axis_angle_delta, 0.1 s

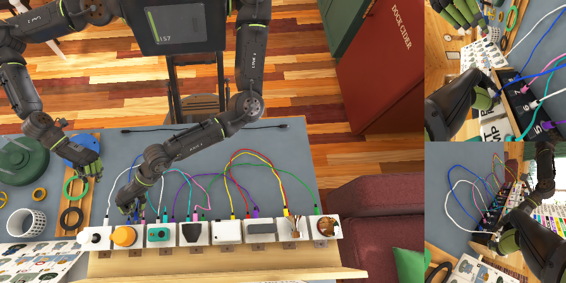R 484 -321 168, 72 -2 -69, -1 100 -4, 12, tips 15 28 124, 15 66 125, 7 43 74, -10 40 66, -22 39 60. L 597 -175 150, 68 2 -74, -3 100 0, 1, tips 14 -36 124, 17 -59 125, 7 -44 65, -10 -43 57, -22 -41 52. Base. Camera 706 96 988, -37 -2 -93, 5 100 -4

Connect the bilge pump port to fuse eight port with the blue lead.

right position: 0.0 0.0 0.0; thumb: 0.0 0.0 0.0; index: 0.0 0.1 0.0; middle: -0.1 0.0 0.0; ring: 0.0 0.0 0.0; little: 0.0 0.0 0.0
left position: 0.5 -0.2 -0.1; rotation: 0.36 0.89 0.27 0.3; gripper: 0.0; thumb: 0.2 -1.2 -0.4; index: 0.1 1.1 -0.4; middle: 0.0 -0.1 -0.1; ring: 0.0 0.0 -0.1; little: 0.0 0.0 -0.1
base: 0.0 0.0 0.0
